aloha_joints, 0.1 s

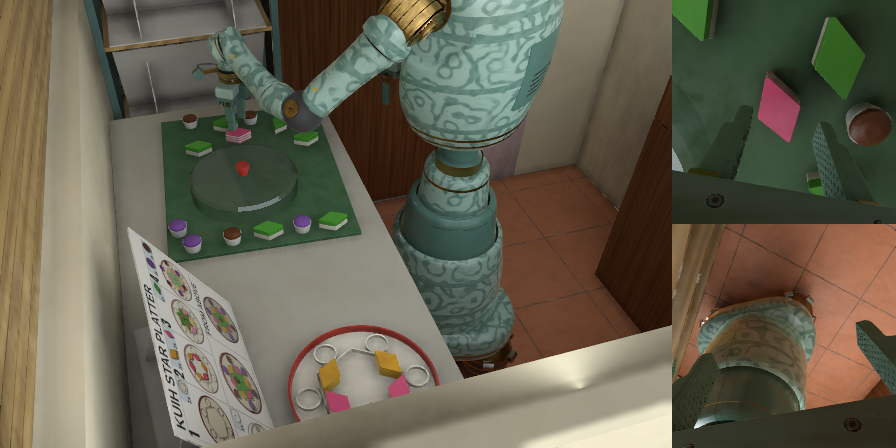R joints 32 44 -70 119 71 -103 101, 294 -175 -8, 0 1 -100, 0 -100 -1, 110. L joints 38 25 -24 82 82 -131 83, 508 290 68, 0 0 -100, 29 -96 0, 50. Torso joints 377. Base. Camera -528 1360 1034, 41 -61 -67, -83 -56 0
[0.670, 0.445, -0.426, 1.426, 1.436, -2.280, 1.449, 0.45, 0.557, 0.761, -1.230, 2.070, 1.246, -1.798, 1.761, 1.00, 0.377, 0.000, 0.000, 0.000]

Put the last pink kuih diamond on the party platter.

[0.652, 0.446, -0.426, 1.407, 1.394, -2.226, 1.392, 0.45, 0.557, 0.761, -1.230, 2.070, 1.246, -1.799, 1.762, 1.00, 0.377, 0.000, 0.000, 0.000]
